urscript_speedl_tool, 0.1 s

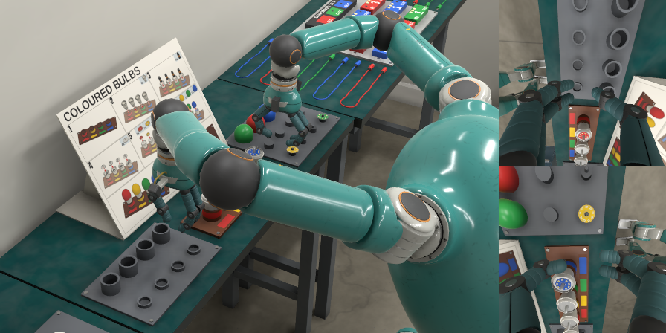R 91 1071 1649, -2 100 -1, 89 1 -45, 42, tips 0 -30 129, 12 29 130, -12 29 130. L -127 1036 1302, 1 100 -1, -88 1 47, 26, tips 0 22 146, 12 -21 147, -12 -21 146. Base. Camera 1143, 1 57 82, 100 -2 0

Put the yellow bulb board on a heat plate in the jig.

speedl(in_tool([0.167, 0.025, 0.087, 0.03, -0.01, 0.04]), a=5) # right
rq_move(169) # right
set_thumb([0.000, 0.000, 0.000]) # right
set_index([0.000, 0.000, 0.000]) # right
set_middle([0.000, 0.000, 0.000]) # right
speedl(in_tool([0.000, 0.000, 0.000, 0.00, 0.00, 0.00]), a=5) # left
rq_move(202) # left
set_thumb([0.000, 0.000, 0.000]) # left
set_index([0.000, 0.000, 0.000]) # left
set_middle([0.000, 0.000, 0.000]) # left
set_base([0.000, 0.000, 0.00])
